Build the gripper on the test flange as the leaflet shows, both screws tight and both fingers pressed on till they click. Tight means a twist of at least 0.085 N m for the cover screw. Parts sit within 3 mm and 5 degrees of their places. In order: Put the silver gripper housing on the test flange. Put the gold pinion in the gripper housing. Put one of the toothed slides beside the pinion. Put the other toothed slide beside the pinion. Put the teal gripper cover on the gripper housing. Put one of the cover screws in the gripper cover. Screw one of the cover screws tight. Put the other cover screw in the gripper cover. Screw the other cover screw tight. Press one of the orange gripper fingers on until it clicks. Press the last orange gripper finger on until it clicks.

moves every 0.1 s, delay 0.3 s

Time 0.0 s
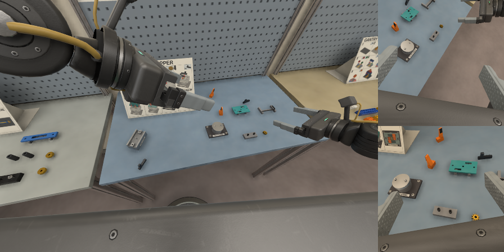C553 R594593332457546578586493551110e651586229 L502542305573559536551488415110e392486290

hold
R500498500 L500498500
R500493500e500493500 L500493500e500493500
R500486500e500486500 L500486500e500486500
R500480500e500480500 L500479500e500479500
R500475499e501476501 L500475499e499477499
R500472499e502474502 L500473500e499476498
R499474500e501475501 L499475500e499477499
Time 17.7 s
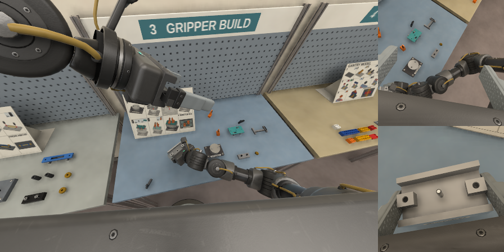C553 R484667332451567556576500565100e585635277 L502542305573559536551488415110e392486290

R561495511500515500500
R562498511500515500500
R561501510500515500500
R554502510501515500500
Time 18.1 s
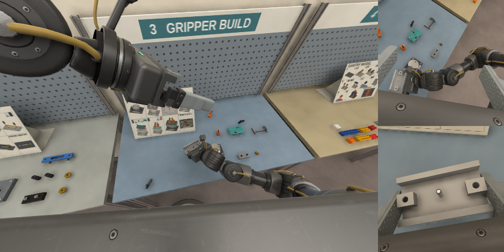C553 R508665336463567564587500550100e600632273 L502542305573559536551488415110e392486290

R546505508501514500500
R530507505500512499500
R517507503500508499500
R505504501
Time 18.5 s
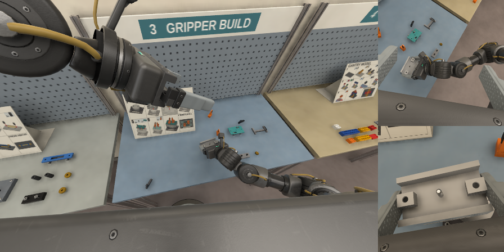C553 R531665340476567570595501531100e612627268 L502542305573559536551488415110e392486289

R502501501501502500500
R500499500
hold
hold
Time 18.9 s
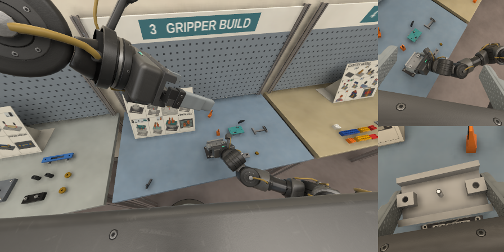C553 R540667341485567572598500520100e613628265 L502542305573559536551488415110e392486290

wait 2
R499500499
R500503499
R500505499500501500500
R500505500
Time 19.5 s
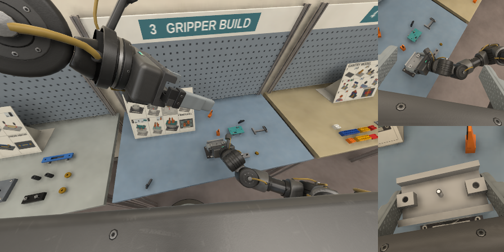C553 R540668341486567573598500519100e612628265 L502542305573559536551488415110e392486290

R499505499
R500505499
R500505499
R500505500
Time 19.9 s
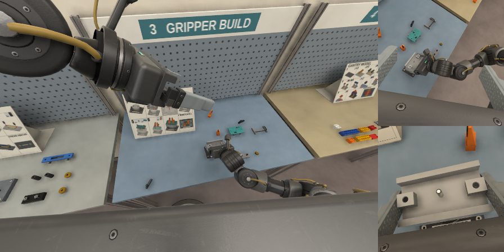C553 R539669341487567573598500518100e611629264 L502542305573559536551488415110e392486290

R500506500
R500504500
R500502500
hold
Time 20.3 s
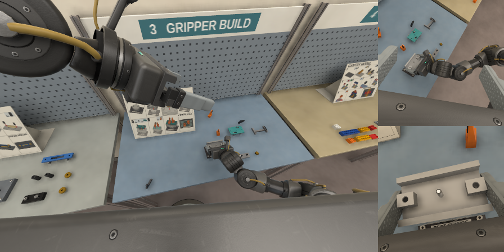C553 R539672341487567573598500518100e611629264 L502542305573559536551488415110e392486290

hold
hold
R500501500500500500514
hold
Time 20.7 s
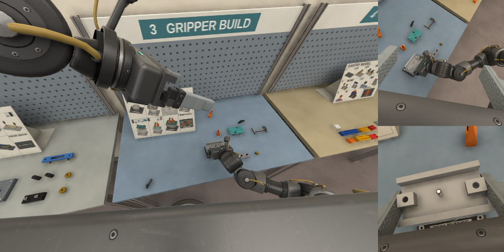C553 R539673341487567573598500518100e611629264 L502542305573559536551488415110e392486290

hold
R500500500
R500499500
hold
hold
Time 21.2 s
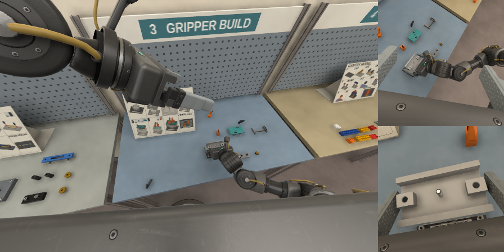C553 R539673341487567573598500518110e611629263 L502542305573559536551488415110e392486290

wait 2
R500494500
R500487500
R500479500
R502474499
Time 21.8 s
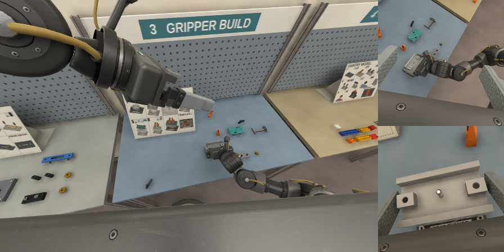C553 R539673341487567573598500518110e611629263 L502542305573559536551488415110e392486290

R511471497498502500500
R523472495497503500500
R538481493496504500500
R549492491496505499500
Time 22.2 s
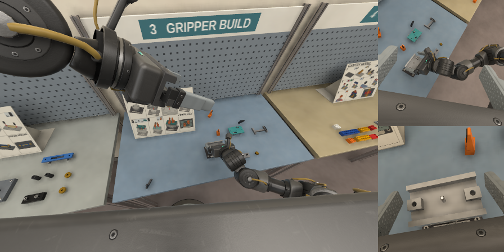C553 R540664341487567573598500518110e612629265 L502542305573559536551488415110e392486290

R556501488496505499500
R556507486496504500500
R556511486496503500500
R553515485495503500500
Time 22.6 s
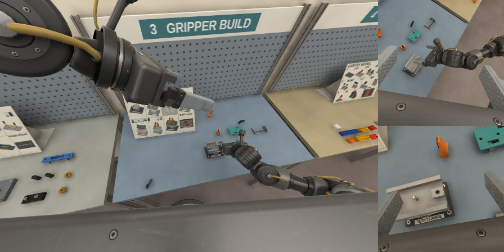C553 R556658338492571570599500512110e625619264 L502542305573559536551488415110e392486290

R552517485496503499500
R552517486496503500500
R553519487497503500500
R552520488497503500500
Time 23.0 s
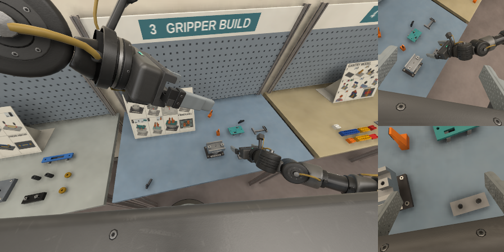C553 R577662333495574567600500507110e643599260 L502542305573559536551488415110e392486290

R544519489
R535515491498502499500
R524512494
R515508497
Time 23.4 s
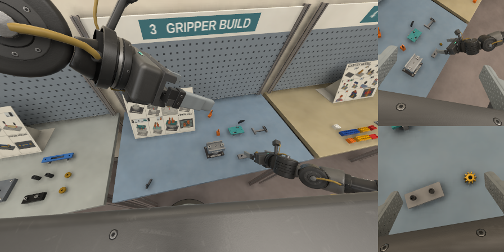C553 R598670327498577564600500503110e650586254 L502542305573559536551488415110e392486290

R507504498
hold
hold
hold
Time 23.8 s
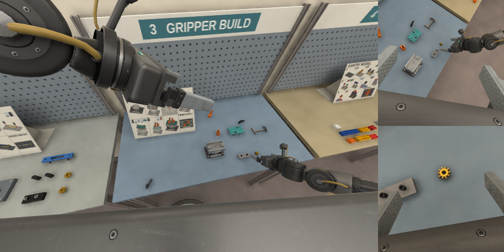C553 R607674325499578563600500502110e653582252 L502542305573559536551488415110e392486290

R500502507500497500460
R500505514500494500460
R500508521500490500460
R500510523500488501460
R500516520500488501460
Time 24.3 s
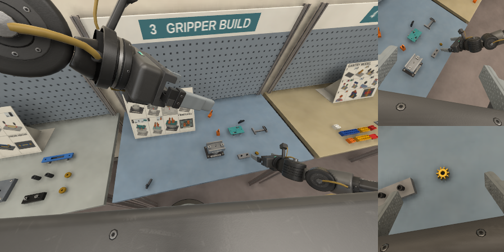C553 R607675327498578563600500504109e653582252 L502542305573559536551488415110e392486290

R500520512499490500464
R500520505
R500515502
R500509499
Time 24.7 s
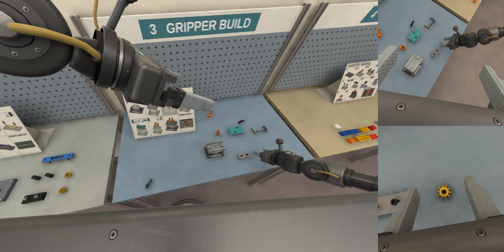C553 R607680334487578562598500519053e651584255 L502542305573559536551488415110e392486289

hold
R500500500
hold
hold
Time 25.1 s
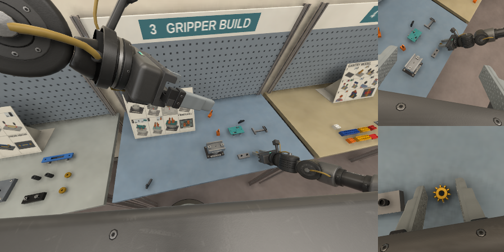C553 R607685335486578561597500523038e649589257 L502542305573559536551488415110e392486290

R500500500501500500461
hold
R500500499500500500500
hold
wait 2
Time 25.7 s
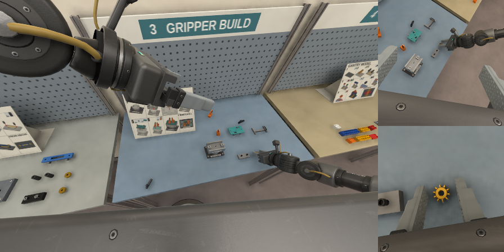C553 R607685335486578561597500522031e649589256 L502542305573559536551488415110e392486290

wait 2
R500493500
R499485500
R494476501
R487471501
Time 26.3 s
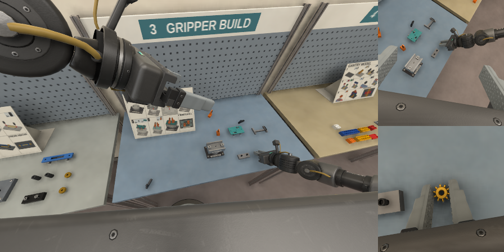C553 R607685335486578561597500522021e649589256 L502542305573559536551488415110e392486290

R473467502
R460467503500501500500
R450472504
R447478503500501500500
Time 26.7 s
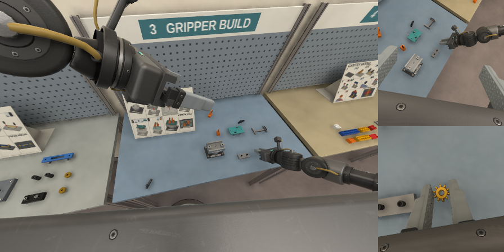C553 R604676336486578561597500522021e651584256 L502542305573559536551488415110e392486290

R446483504
R445485504500501501500
R443487504
R442490504500501500500
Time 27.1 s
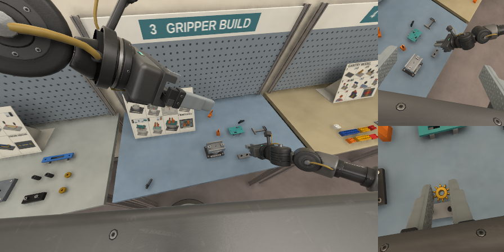C553 R585665337487578561598500521021e649588261 L502542305573559536551488415110e392486290

R442493504e460531540
R443496503500501500500e454528542
R448499503500501500500
R456503502500501500500
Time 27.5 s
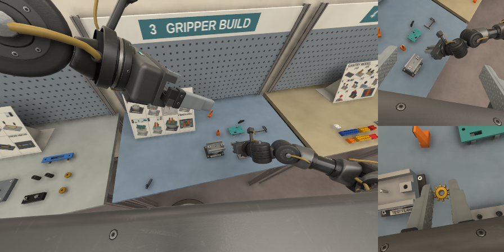C553 R562661339487578562598500520021e638600271 L502542305573559536551489415110e392486290

R471507501
R482509500500501500500e482508509
R492506500e493501505
Re498499503
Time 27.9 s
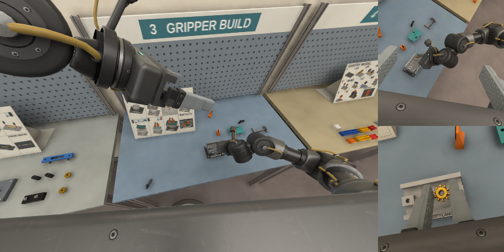C553 R543660340488577562598500519021e622611285 L502542305573559536551488415110e392486289

hold
hold
hold
R500501499
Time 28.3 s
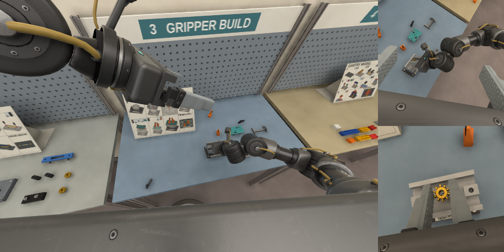C553 R540662340489577562598500518021e617613288 L502542305573559536551488415110e392486290

R500502499
R500504499
R500504499
R500505499
R500505500
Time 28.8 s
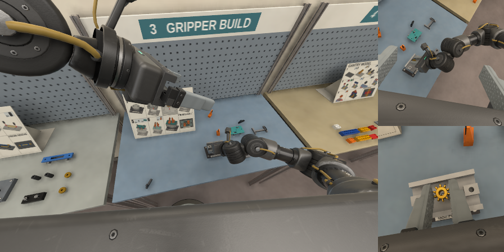C553 R540663340489577562598500518021e618612288 L502542305573559536551488415110e392486290

R500505500
R500506500
R500505500
R500505500
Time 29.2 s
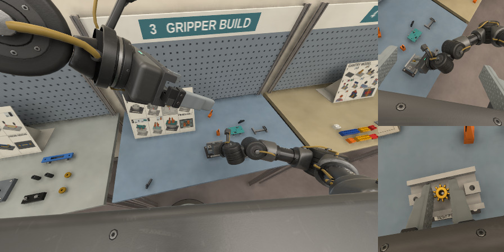C553 R540665340489577562598500518021e619610290 L502542305573559536551488415110e392486289

R500505500
R500506500
R500504500
hold
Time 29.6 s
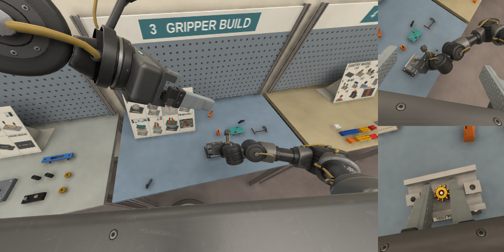C553 R540667340488577562598500518021e620608291 L502542305573559536551488415110e392486289

hold
R500501500499500500515
R500500499499500500509
hold
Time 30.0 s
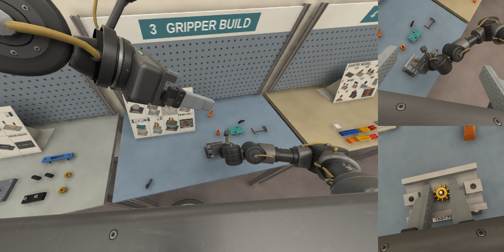C553 R540668340488577562598500518021e620607292 L502542305573559536551488415110e392486290

hold
R500500500
hold
hold
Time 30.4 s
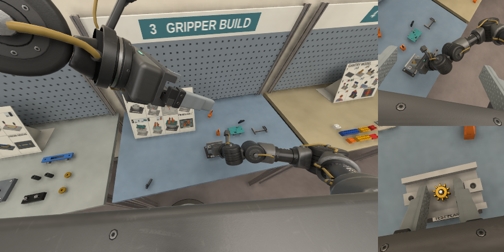C553 R540668340488578562598500518030e620608291 L502542305573559536551488415110e392486289

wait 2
R499496500
R499492500
R499487500
R499485499500499500500
R495485496500495500500
R488489492500491499500
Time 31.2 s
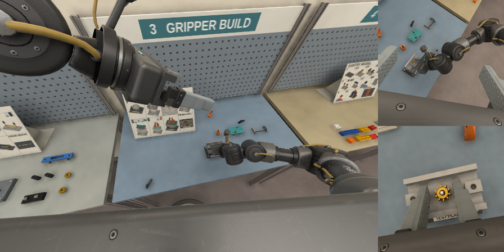C553 R539667340488578562598500518030e619608291 L502542305573559536551488415110e392486289

R474494484500486500500
R462497477500483500500
R454501470500481500500
R451502468500481500500
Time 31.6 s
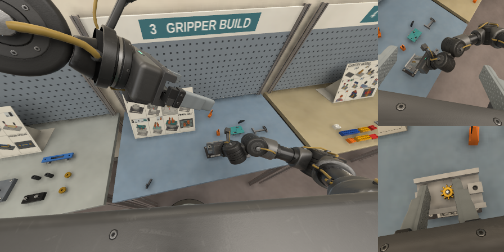C553 R537661338485578561597500524030e617612289 L502542305573559536551488415110e392486290

R451505467500483500500
R451505468500484500500
R450506467500484500500
R451505469500485500500
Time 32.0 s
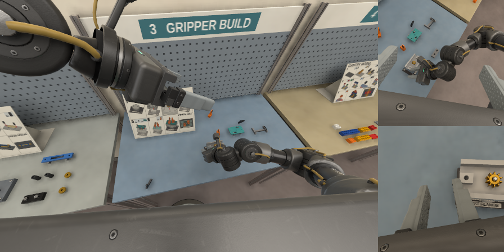C553 R521661328470578555588500547030e611616291 L502542305573559536551488415110e392486289

R452506468500485500500e468511505
R452507468500486501500
R452507468500486501500
R452507469500487500500
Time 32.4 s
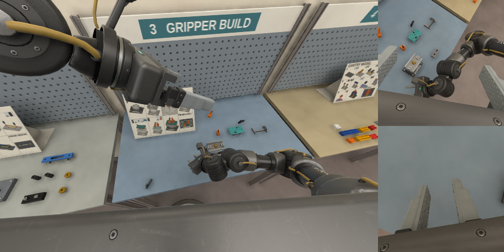C553 R501664315460578548576500565030e599621293 L502542305573559536551488415110e392486289

R452507468499487500500
R452508467499487500500
R452507467500488500500
R453507469500489500500
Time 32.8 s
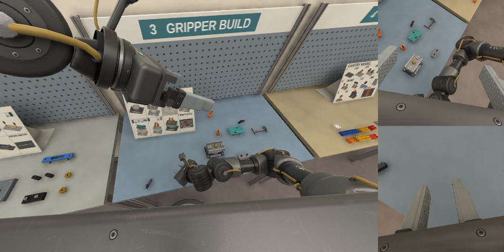C553 R482667303451578540562500578030e584625296 L502542305573559536551488415110e392486290

R459506473500491501500e462505494
R467505478500493501500e470505492
R478502484500495500500e479503495
R486501490
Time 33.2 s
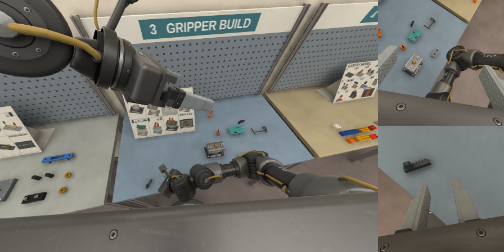C553 R462670290446578531549500587030e566628295 L502542305573559536551488415110e392486290

R494500495500498500500
R498501498
hold
hold
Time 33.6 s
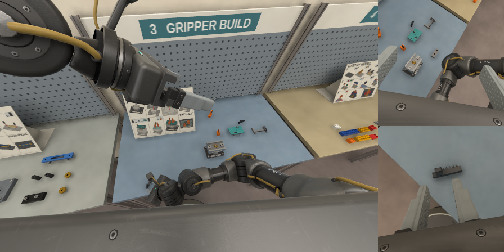C553 R452671284443578527542500591030e556629293 L502542305573559536551488415110e392486290

hold
R495502503
R489505506
R481509510
R477512512499499500500
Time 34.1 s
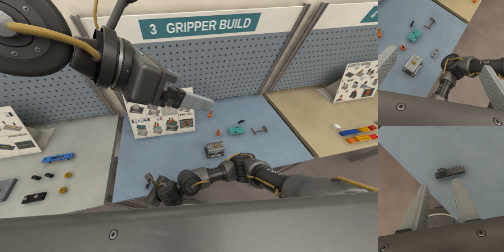C553 R451671283443578526541500591030e556629293 L502542305573559536551488415110e392486290

R480516510
R489519505
R497518501
R500515500
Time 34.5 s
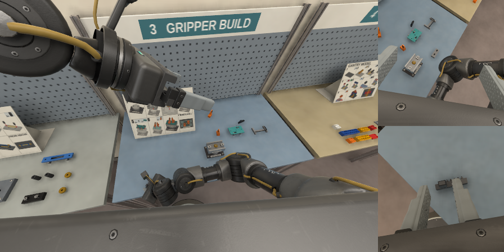C553 R445674287443578526541500591030e550628293 L502542305573559536551488415110e392486290

R501509500
hold
R500500500
hold
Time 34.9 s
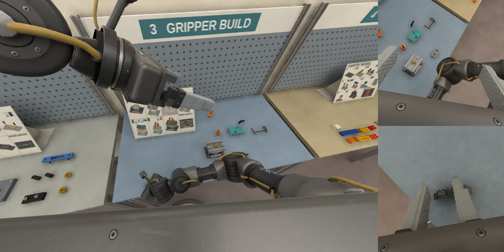C553 R442681288443578525541500591030e548627294 L502542305573559536551488415110e392486290

hold
hold
R500500499
hold
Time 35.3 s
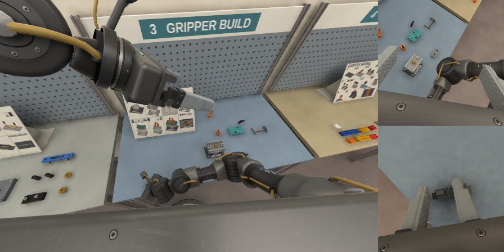C553 R442682288443578525541500591030e548627294 L502542305573559536551488415110e392486290

R500501498
hold
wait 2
R500499501500500500469
hold
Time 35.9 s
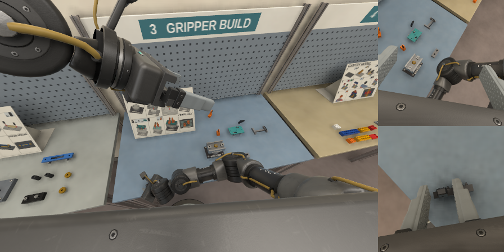C553 R442683287443578525540500591030e547627294 L502542305573559536551488415110e392486290

R500500500
hold
hold
hold
R500493500
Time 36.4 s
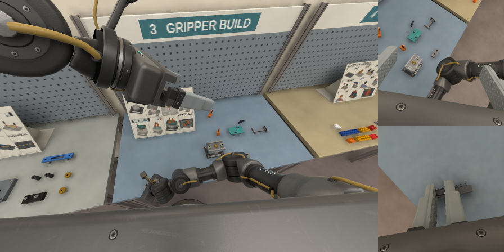C553 R442682288443578525541500591011e547627294 L502542305573559536551488415110e392486290

R501486500
R505476503500504500500e507502498
R513472507500508500500e512504496
R526468513500512500500e522506497
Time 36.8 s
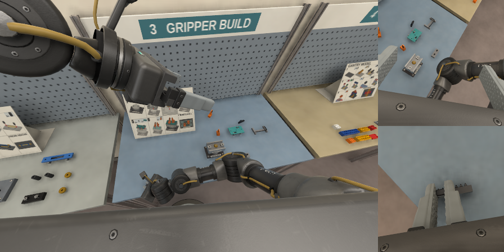C553 R442681288443578525540500591011e548627294 L502542305573559536551488415110e392486290

R538470519501513500500e531507497
R547474524501514500500
R551478527500515500500
R551483527500514500500
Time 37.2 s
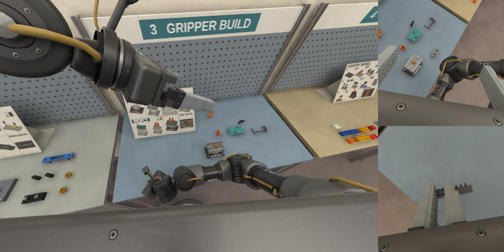C553 R449670291446578531550501586011e552629293 L502542305573559536551488415110e392486290

R551485527500514500500
R553487527501514500500
R553490526500514500500
R553491529501514500500
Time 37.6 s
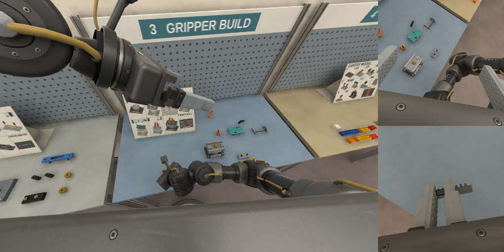C553 R469661301452578541566501575011e567632288 L502542305573559536551488415110e392486290

R553494528500514499500
R554492530501514499500e533502472
R553496526499513500500
R553495528501514500500
